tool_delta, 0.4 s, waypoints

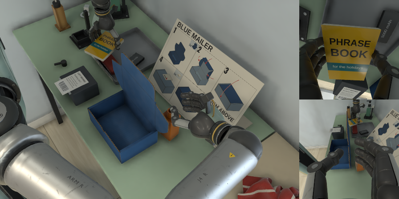R 83 718 536, -54 35 77, 82 0 57, 23, tips 0 -21 145, 23 19 147, 0 19 147, -23 19 147. L -188 936 1049, 0 100 0, 83 0 -55, 95, tips 0 57 145, 23 -56 147, 0 -56 147, -23 -56 147. Base. Camera 1041, 0 79 62, 100 0 0

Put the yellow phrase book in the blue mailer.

R499500500500500500501t500500500i500500501m500500501r500500501 L357540485500499452485t500484501i500509500m500509500r500508501 B500500500
